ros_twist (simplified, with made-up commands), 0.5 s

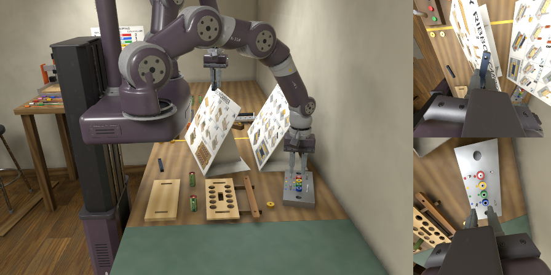R 496 12 963, 1 1 -100, 96 -26 1, 25. L 247 412 1165, -2 0 -100, 96 -27 -2, 14. Base. Camera 193 -939 1488, 0 92 -39, 100 -2 -3

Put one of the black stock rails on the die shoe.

right_twist: {linear: {x: -0.165, y: -0.183, z: 0.010}, angular: {x: 0.00, y: 0.00, z: 0.00}}
right_gripper: {position: 0.025}
left_twist: {linear: {x: 0.188, y: -0.182, z: -0.003}, angular: {x: 0.00, y: 0.00, z: 0.00}}
left_gripper: {position: 0.006}
cmd_vel: {linear: {x: 0.000, y: 0.000}, angular: {z: 0.000}}
